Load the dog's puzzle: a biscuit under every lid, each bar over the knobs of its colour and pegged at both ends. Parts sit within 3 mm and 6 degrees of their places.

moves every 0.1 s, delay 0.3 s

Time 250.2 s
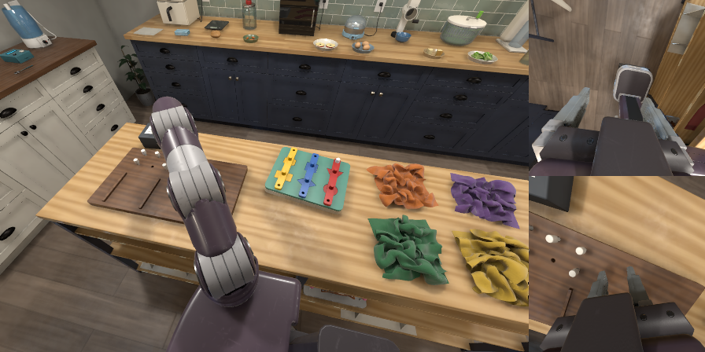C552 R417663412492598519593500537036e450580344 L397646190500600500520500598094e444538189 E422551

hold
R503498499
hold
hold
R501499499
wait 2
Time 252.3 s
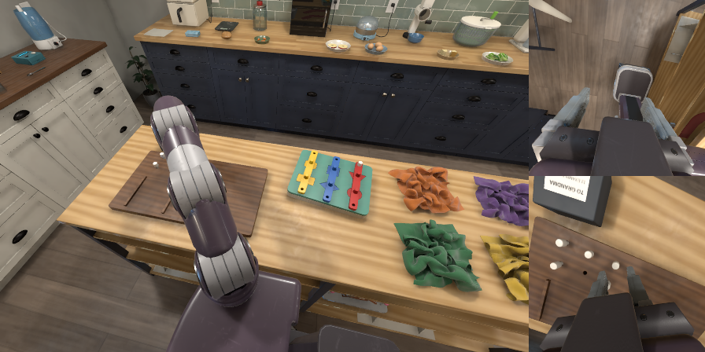C552 R417662412492598519593501537036e449580344 L397645191500600500520500598094e442538189 E422551

hold
hold
hold
R499501500
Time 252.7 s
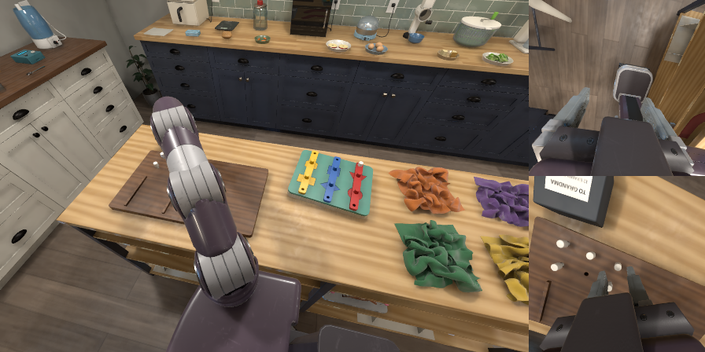C552 R418663412492598519593500537036e451580343 L397646190500600500520500598094e444538189 E422551

R498504500
R499509499
R500514498
R501513498
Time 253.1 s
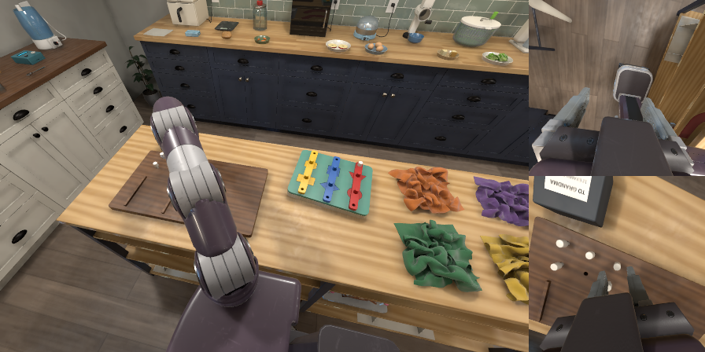C552 R417664412492598519593500537036e451581344 L397646191500600500520500598094e444538189 E422551

R501508499
R501503499
hold
hold
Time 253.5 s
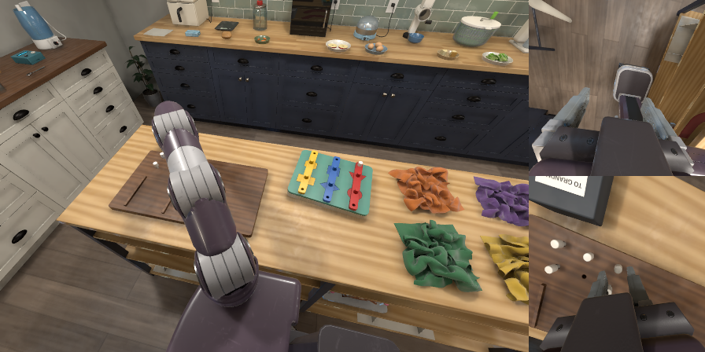C552 R417669412492598519593500537036e450584345 L397646190500600500520500598094e444538189 E422551

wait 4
R500501499
R500505499500499500500
R501511500
R501515500
